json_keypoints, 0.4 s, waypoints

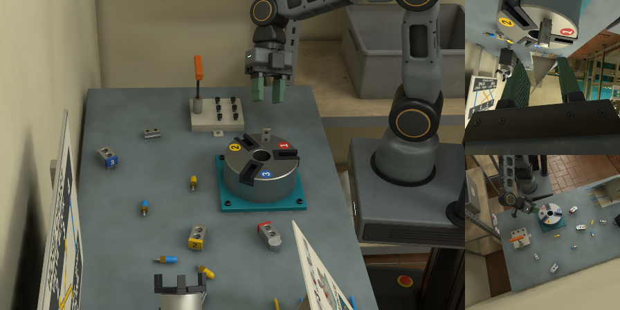R 404 29 178, -3 67 -74, -91 -33 -26, 40. Base. Camera 469 1470 1162, 0 -78 -63, -100 -4 5
{"arm": {"points": [407.7, -51.9, 266.5, 431.0, 38.5, 185.4, 376.7, 19.0, 170.1]}, "base": [0.0, 0.0, 0.000]}

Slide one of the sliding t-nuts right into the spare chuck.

{"arm": {"points": [409.1, -77.6, 224.3, 434.0, 23.8, 158.0, 374.4, 19.8, 156.6]}, "base": [0.1, 0.0, 0.000]}
